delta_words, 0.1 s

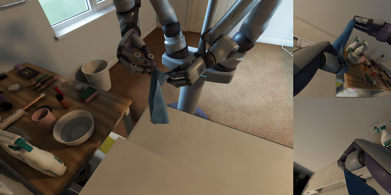R -1 225 337, 70 26 -66, -69 3 -72, 0, tips 16 45 136, 22 53 137, 6 53 139, -12 52 134. L 66 371 470, -88 40 25, 26 -5 97, 0, tips 16 -44 137, 23 -55 138, 5 -52 138, -12 -52 134. Camera 1358, -3 73 69, 100 5 0

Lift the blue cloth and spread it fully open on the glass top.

R left 4 down 2 near 6 tipaway 3 cw 10 tipright 11t505529487i498483492m500490495r499501500 L right 37 up 12 near 19 tipaway 1 cw 3 tipright 2t504468485i498519492m500509495r499499500
